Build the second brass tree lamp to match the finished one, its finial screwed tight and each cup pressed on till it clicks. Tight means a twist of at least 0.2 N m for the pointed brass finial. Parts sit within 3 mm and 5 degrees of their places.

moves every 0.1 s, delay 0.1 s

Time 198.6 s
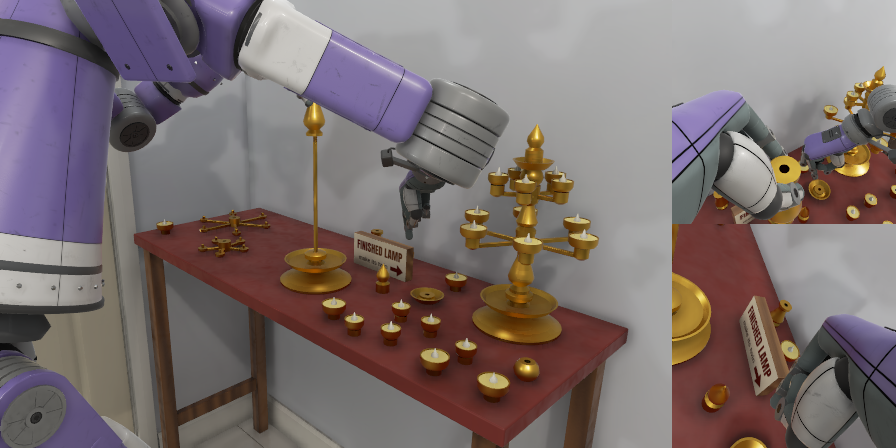C516 R534575493500600500494500600000t521544580i518548625m506544574r490540566e529517396 L489516510524581446408502461003t516467624i517443625m507455563r490457556e399526517

L500488500
L500492499
hold
hold
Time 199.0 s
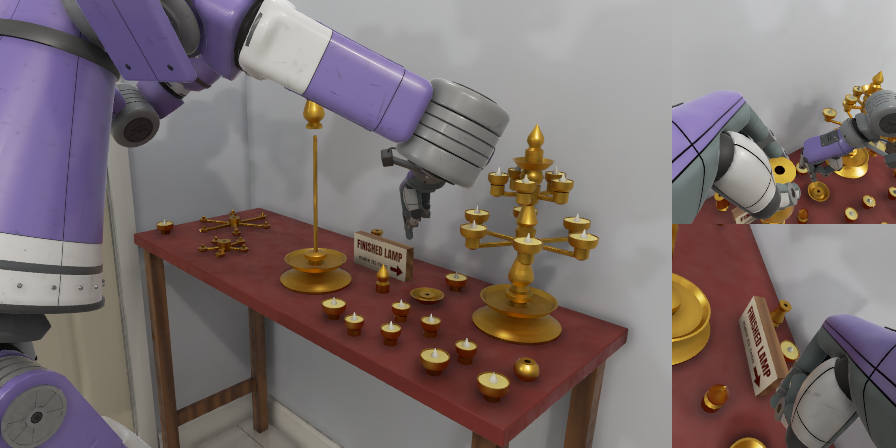C516 R534575493500600500494500600000t521544580i518548625m506544574r490540566e529517396 L490513509524581446408502461000t514465623i518445625m507455563r490457556e400525518

Lt504486495i501512495
L500499500499500500500
L501501498497500501500
L502503496496500501500e498499501
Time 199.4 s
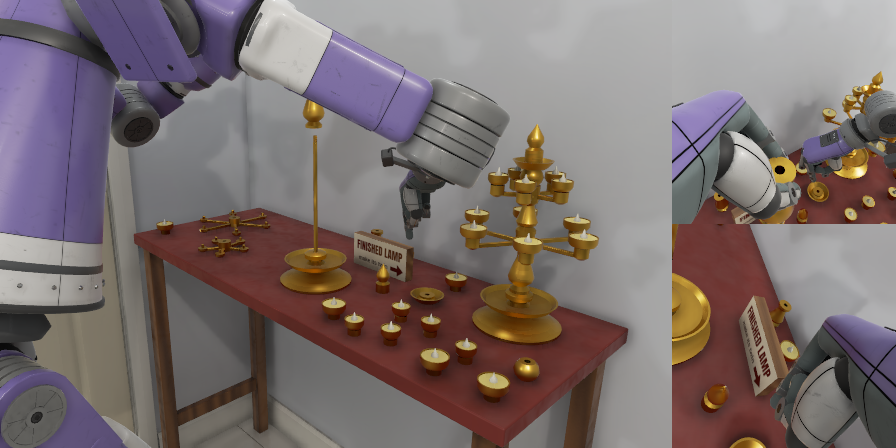C516 R534575493500600500494500600000t521544580i518548625m506544574r490540566e529517396 L490513509524580445408501461000t515465623i517446624m507455563r490457556e400525518

L501503496497500501500e495497504
L500501499e494496505
Le497497503
hold
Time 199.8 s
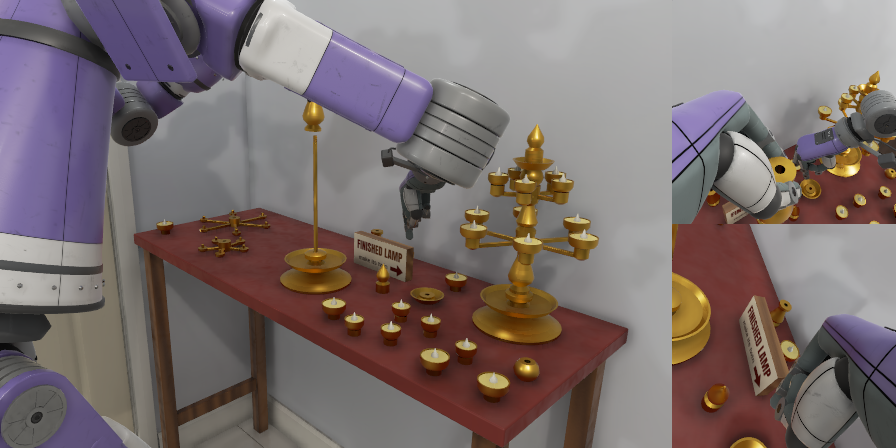C516 R534575493500600500494500600000t521544580i518548625m506544574r490540566e529517396 L490514508523578442408498461000t516464623i517446624m507455563r490457556e399524519

hold
L500501500499500498500
L499503500498500496500
L499503500
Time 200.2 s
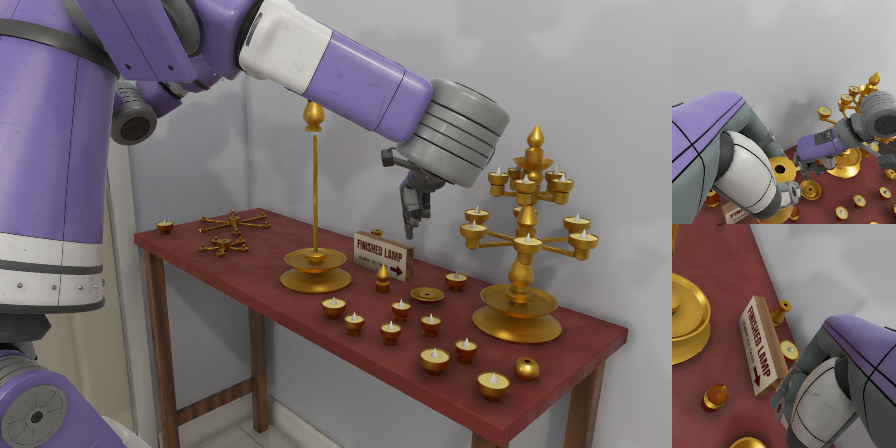C516 R534575493500600500494500600000t521544580i518548625m506544574r490540566e529517396 L490514508524577442408499461000t516464623i517446624m507455563r490457556e398524519

L500502500
L500503499
L500505499
L500506500t503486495i501511496
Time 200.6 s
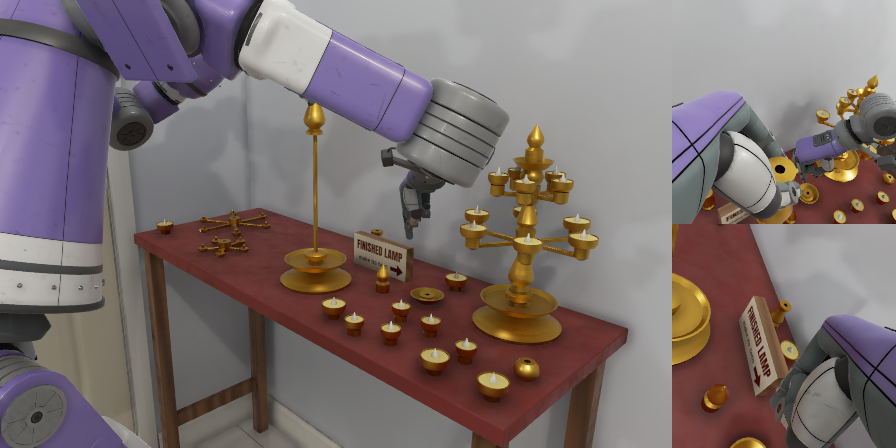C516 R534575493500600500494500600000t521544580i518548625m506544574r490540566e529517396 L490516508526576441408501461000t516464623i517446624m507455563r490457556e397526518

L500506501
hold
hold
hold
